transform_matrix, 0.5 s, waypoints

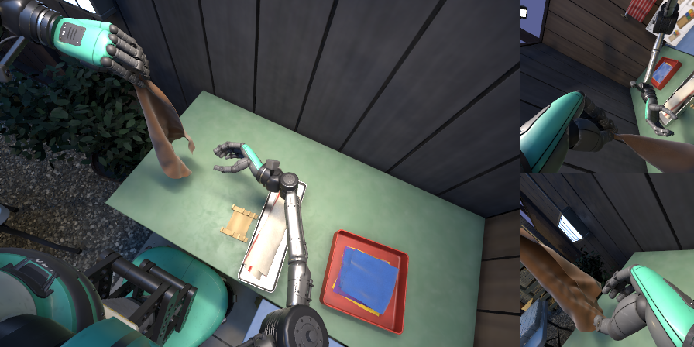R 497 -74 951, -47 85 -25, 88 48 -1, 37, tips 15 21 124, 21 73 125, 4 73 125, -12 73 122, -27 75 109. L 479 71 1193, 41 -39 -83, 2 91 -42, 0, tips 12 -43 124, 23 -46 124, 4 -50 126, -13 -47 122, -28 -48 109. Base. Camera 238 -305 1560, 41 15 -90, 45 -89 5
right matrix: -0.117 0.876 -0.467 0.497 0.225 0.482 0.847 -0.074 0.967 -0.006 -0.254 0.951; gripper: 0.037; thumb: 0.015 0.021 0.124; index: 0.021 0.073 0.125; middle: 0.004 0.073 0.125; ring: -0.012 0.073 0.122; little: -0.027 0.075 0.109
left matrix: -0.913 0.019 0.408 0.479 -0.155 0.908 -0.389 0.071 -0.377 -0.418 -0.826 1.193; gripper: 0.000; thumb: 0.012 -0.043 0.124; index: 0.023 -0.046 0.124; middle: 0.004 -0.050 0.126; ring: -0.013 -0.047 0.122; little: -0.028 -0.048 0.109
base: 0.000 0.000 0.000

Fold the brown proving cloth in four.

right matrix: -0.113 0.886 -0.449 0.511 0.228 0.463 0.857 -0.066 0.967 -0.006 -0.254 0.949; middle: 0.004 0.074 0.125
left matrix: -0.840 -0.216 0.499 0.478 -0.388 0.881 -0.271 0.071 -0.381 -0.421 -0.823 1.195; gripper: 0.001; thumb: 0.017 -0.065 0.115; index: 0.019 -0.036 0.120; middle: 0.005 -0.041 0.122
